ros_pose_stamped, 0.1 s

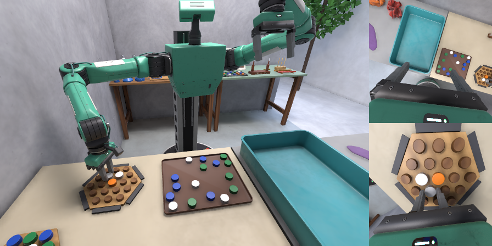R 531 -537 811, -1 0 -100, 86 -51 -1, 30. L 620 59 1230, 39 1 -92, -4 -100 -3, 110. Base. Camera 1081 -391 1313, -83 26 -50, 30 95 -1
right_pose: {position: {x: 0.5313, y: -0.5370, z: 0.8109}, orientation: {x: -0.870, y: -0.494, z: 0.002, w: 0.003}}
right_gripper: {position: 0.0295}
left_pose: {position: {x: 0.6196, y: 0.0589, z: 1.2304}, orientation: {x: -0.980, y: 0.020, z: -0.197, w: 0.010}}
left_gripper: {position: 0.1100}
base: {forward: 0.0000, left: 0.0000, turn_left: 0.000}

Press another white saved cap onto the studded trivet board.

right_pose: {position: {x: 0.5320, y: -0.5368, z: 0.8135}, orientation: {x: -0.869, y: -0.494, z: 0.002, w: 0.003}}
right_gripper: {position: 0.0000}
left_pose: {position: {x: 0.6208, y: 0.0578, z: 1.2301}, orientation: {x: -0.980, y: 0.020, z: -0.197, w: 0.010}}
base: {forward: 0.0000, left: -0.0001, turn_left: 0.000}
